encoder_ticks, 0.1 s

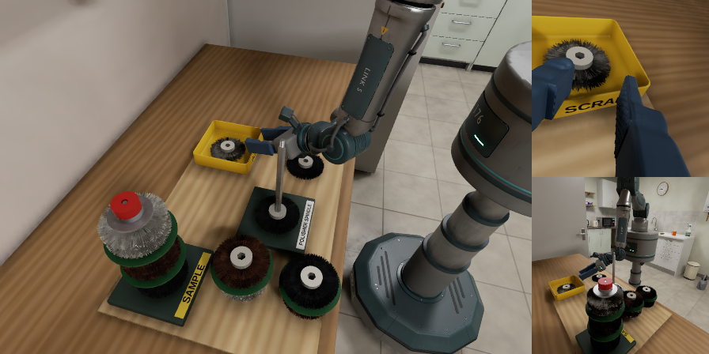R joints -19 69 102 -118 57 -10, 669 20 935, 69 -55 -47, -62 -78 1, 43. Torso joints 387. Camera 604 626 1443, 7 -67 -74, -99 -11 1
1837,2838,3205,702,2701,1939,43,387

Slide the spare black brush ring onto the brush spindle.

1790,2842,3192,869,2722,1911,43,387
